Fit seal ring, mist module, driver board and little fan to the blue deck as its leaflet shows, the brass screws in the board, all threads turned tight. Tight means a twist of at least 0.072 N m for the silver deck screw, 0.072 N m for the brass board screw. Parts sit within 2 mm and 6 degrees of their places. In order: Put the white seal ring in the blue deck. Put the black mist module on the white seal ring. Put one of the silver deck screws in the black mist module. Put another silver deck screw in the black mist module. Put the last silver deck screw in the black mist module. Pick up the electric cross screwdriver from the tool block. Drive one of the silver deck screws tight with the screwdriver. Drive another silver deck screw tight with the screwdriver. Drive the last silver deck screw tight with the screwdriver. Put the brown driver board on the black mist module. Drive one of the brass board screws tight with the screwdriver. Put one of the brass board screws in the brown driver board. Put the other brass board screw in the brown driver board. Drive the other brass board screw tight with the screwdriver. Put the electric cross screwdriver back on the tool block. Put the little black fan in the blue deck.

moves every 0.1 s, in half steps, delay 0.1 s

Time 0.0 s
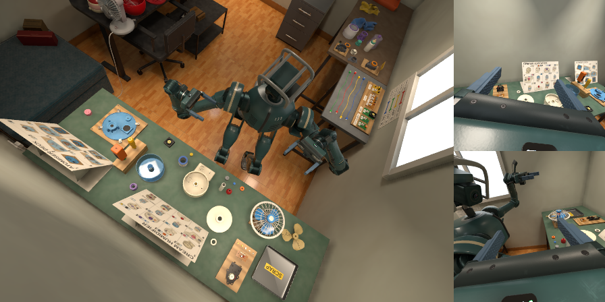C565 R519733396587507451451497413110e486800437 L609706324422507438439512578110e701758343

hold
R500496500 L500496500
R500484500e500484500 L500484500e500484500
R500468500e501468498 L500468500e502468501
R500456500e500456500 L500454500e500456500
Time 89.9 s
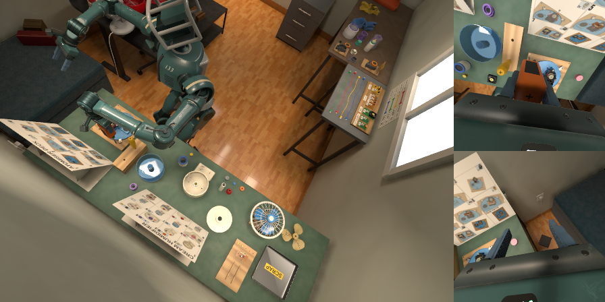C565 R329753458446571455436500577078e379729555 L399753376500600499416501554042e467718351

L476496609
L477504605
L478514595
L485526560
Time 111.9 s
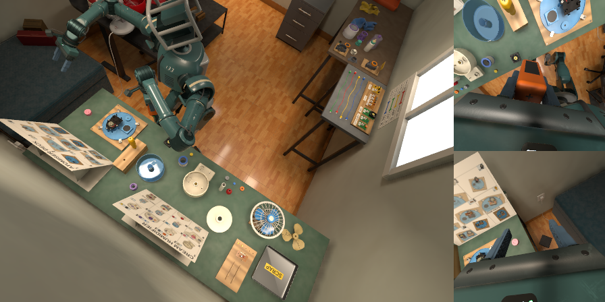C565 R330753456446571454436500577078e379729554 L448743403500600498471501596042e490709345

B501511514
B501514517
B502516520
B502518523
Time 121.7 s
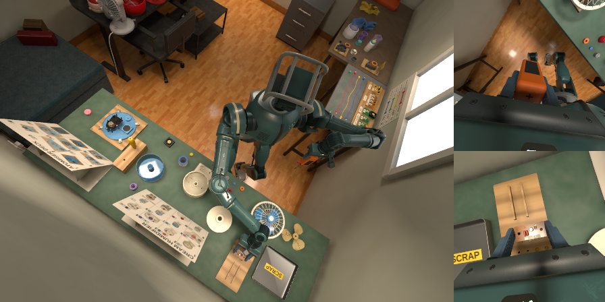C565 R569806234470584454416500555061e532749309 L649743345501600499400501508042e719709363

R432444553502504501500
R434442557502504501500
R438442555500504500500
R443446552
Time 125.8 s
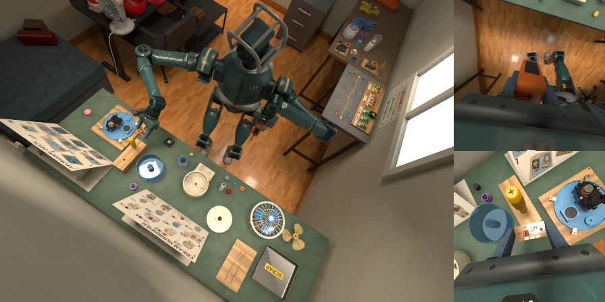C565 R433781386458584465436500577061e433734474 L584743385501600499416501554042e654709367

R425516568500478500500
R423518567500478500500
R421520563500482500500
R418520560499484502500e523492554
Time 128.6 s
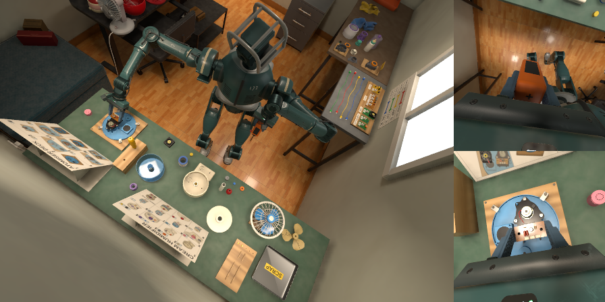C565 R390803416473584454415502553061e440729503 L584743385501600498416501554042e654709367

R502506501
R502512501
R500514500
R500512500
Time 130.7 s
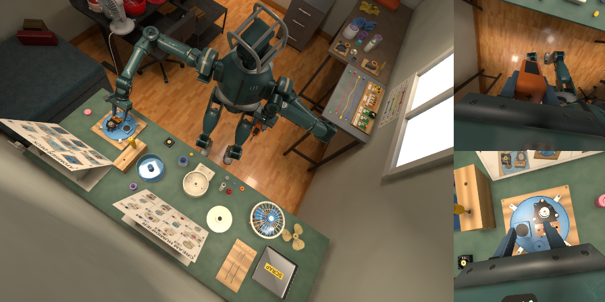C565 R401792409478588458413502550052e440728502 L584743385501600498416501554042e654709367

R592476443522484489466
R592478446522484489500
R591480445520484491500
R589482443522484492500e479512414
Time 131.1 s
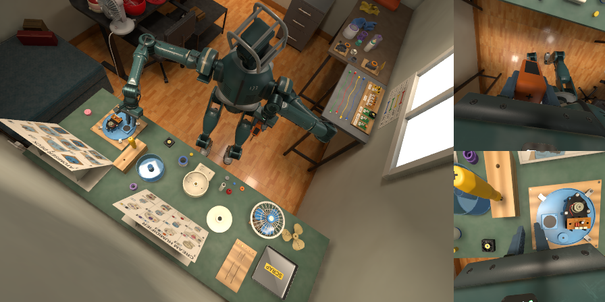C565 R421787397488595470408501540016e436731491 L584743385501600498416501554042e654709367

R589484438523484490500e483508399
R584484434522484492500e490506394
R578488432521486494500e499504386
R575490427519486495500
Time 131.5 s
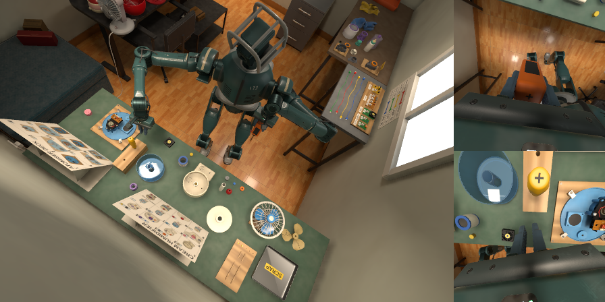C565 R439783384496599485404500529013e433733471 L584743385501600498416501554042e654709367

R570494420517488495500
R556504417514490496500
R542510419511492496500
R527516434507494498500
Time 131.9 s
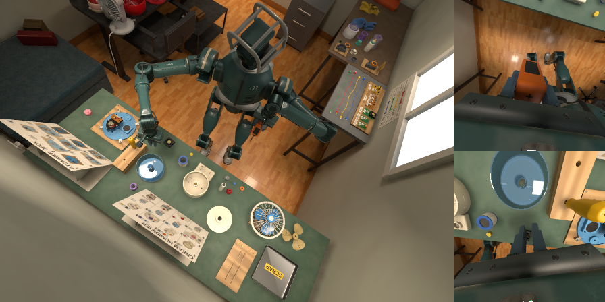C565 R452783367500600497402500521013e436734446 L584743385501600498416501554042e654709367

R514518454504496501500
R503512477
hold
hold
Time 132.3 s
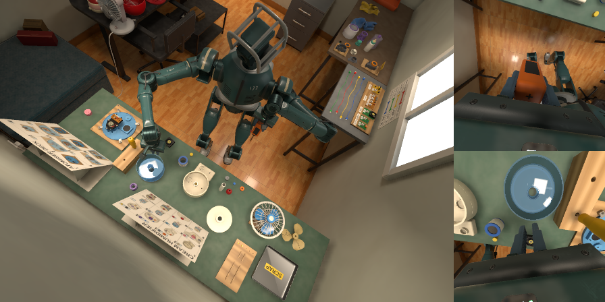C565 R455786359500600501402500518013e442735433 L584743385501600498416501554042e654709367

hold
hold
B501501501
B505504506
B513509515
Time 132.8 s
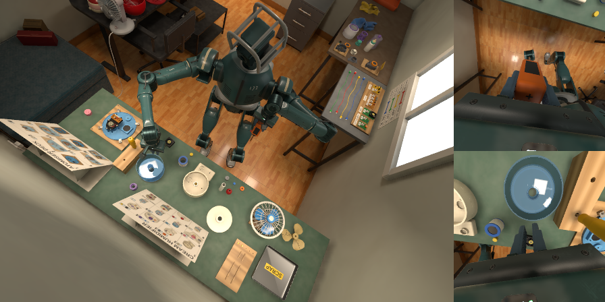C565 R455786359500600500402500518013e442735433 L584743385501600498416501554042e654709367

B522516527
B530523537
B537529546
B542533552
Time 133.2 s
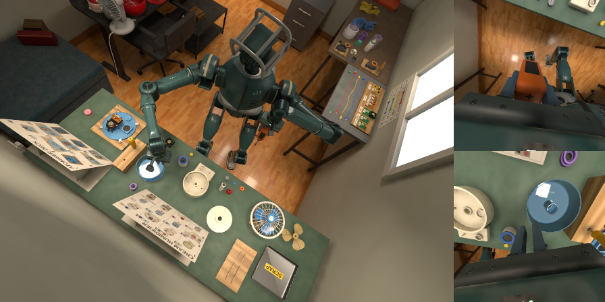C565 R466786341500600500401500511013e447735415 L593743377501600498412502548042e664709364

B546535557
B547537560
R500500500 B547538560
B547537559
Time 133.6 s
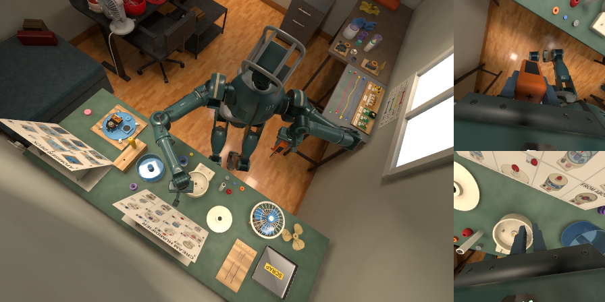C565 R497786303500600500400500495013e466735373 L616743359501600499406501533042e688709359

B543534555
B538530549
B532525541
B525519531
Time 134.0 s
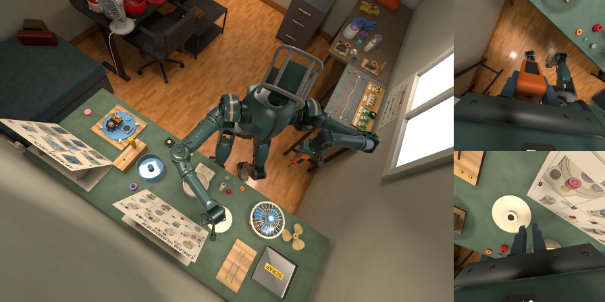C565 R533786271500600500402500478013e491735334 L641743346501600499401501517042e713709358

B517512520
B508505510
hold
hold
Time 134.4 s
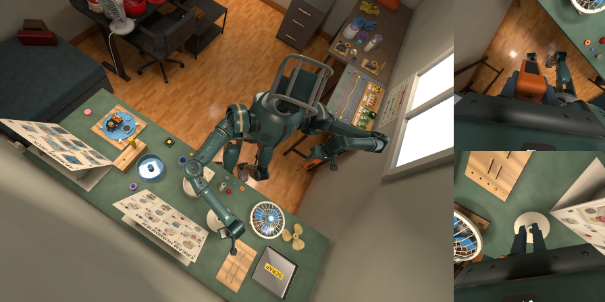C565 R549786260500600500404500472013e503735320 L653743342501600499400501510042e723709358

hold
hold
hold
hold
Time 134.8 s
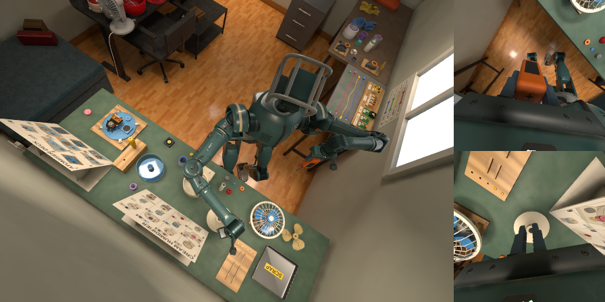C565 R549786260500600500404500472013e502735321 L652743342501600499401501510042e722709358

R517512485500502500500
R537526470500504500500
R555540460500508500500
R564548452500512500500
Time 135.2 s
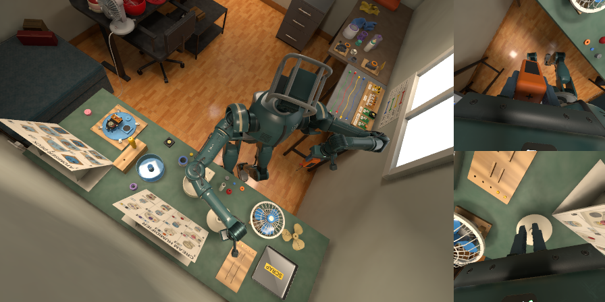C565 R552788257500600500404500473013e507736318 L652743342501600499401501510042e722709358

R571554450500514500500
R573556454499514502500
R571556462499512502500
R566554469497510500500
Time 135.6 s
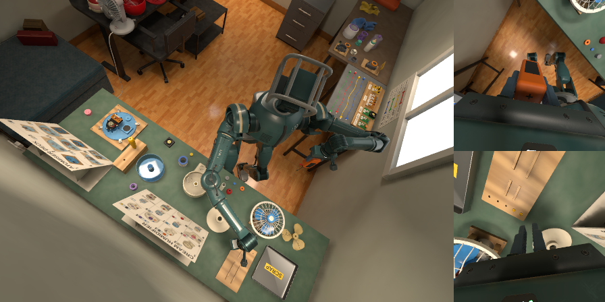C565 R567799247500600501402500482013e525741310 L652743342501600499401501510042e722709358

R542550480498506499500
R520542491
R505524497
hold
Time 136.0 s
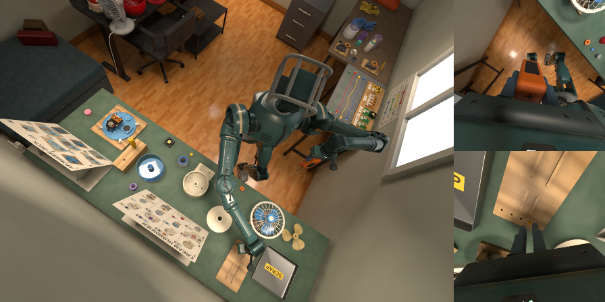C565 R577810243500600501401500487013e539745308 L652743342501600499401501510042e722709358

R498500499499500502500
R498500499
hold
R502502501
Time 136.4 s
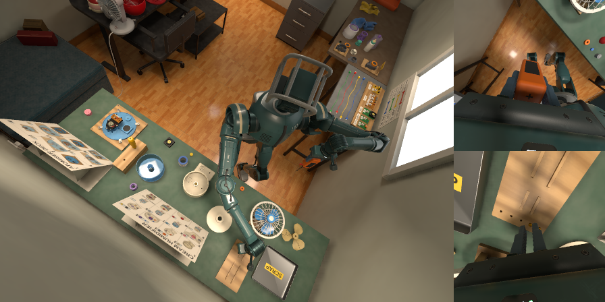C565 R577811243500600500401500487013e539746308 L652743342501600499401501510042e722709358

R500512503
R499524502
R497528500
R499524502
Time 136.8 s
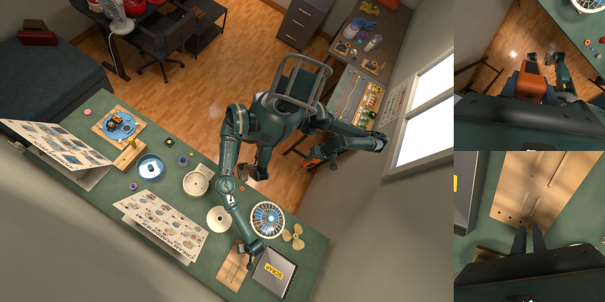C565 R577814243500600500401500487013e540747308 L652743342501600499401501510042e722709358

R499520502502500501500
R500516500
R500510500
hold
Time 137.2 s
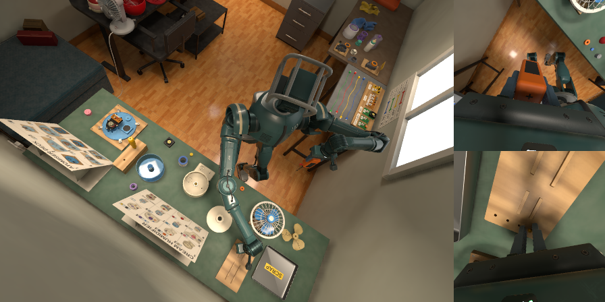C565 R577818243499600501401499487013e542749308 L652743342501600499401501510042e722709358

R500502500500500500497
hold
R500502500500500500497
R500502500500500500497
R500502500500500500497
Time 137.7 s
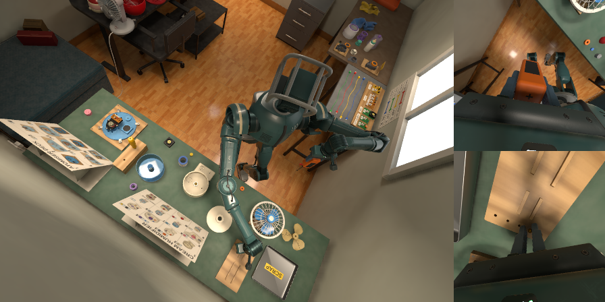C565 R577818243499600501401499487010e542749308 L652743342501600499401501510042e722709358

hold
R500502500500500500497
hold
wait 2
R500482500
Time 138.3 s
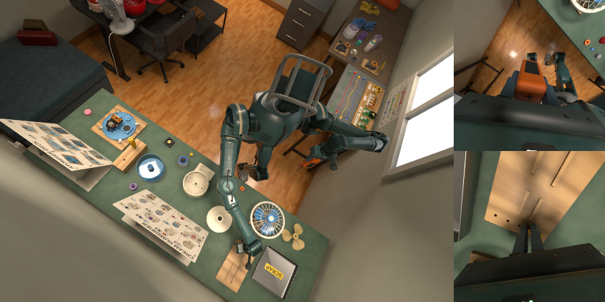C565 R577818243499600501401499487008e542749308 L652743342501600499401501510042e722709358

R496462502
R477448510500496500500
R452448518500490500500
R430442526500484500500
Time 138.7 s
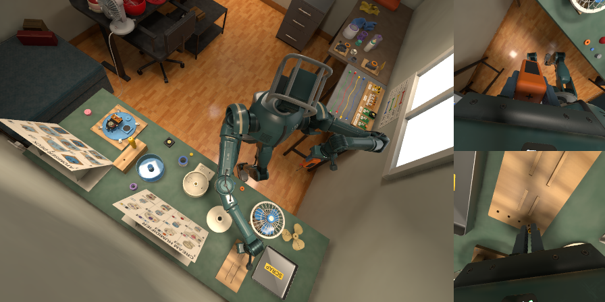C565 R575812244499600501401499486008e537746308 L652743342501600499401501510042e722709358

R420438533501478498500
R414436536501474498500
R413434535500474500500
R417436533500476500500
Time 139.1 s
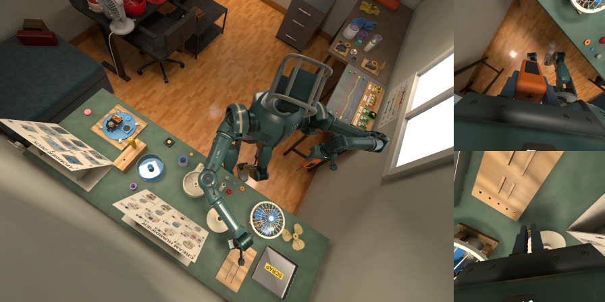C565 R559799250499600500404500471008e517741313 L652743342501600499401501510042e722709358

R422440530503478500500
R437454524503484500500
R456468516500492500500
R477484510
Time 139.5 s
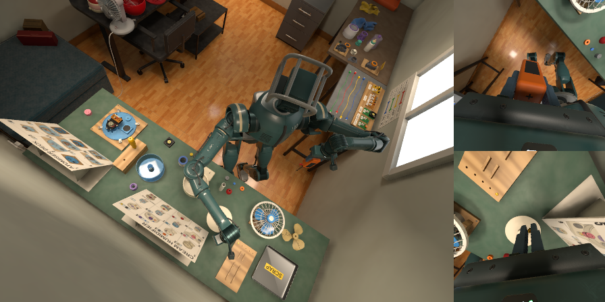C565 R543787256499600500410500457008e503735320 L652743342501600499401501510042e722709358

R492494504
hold
hold
hold
hold
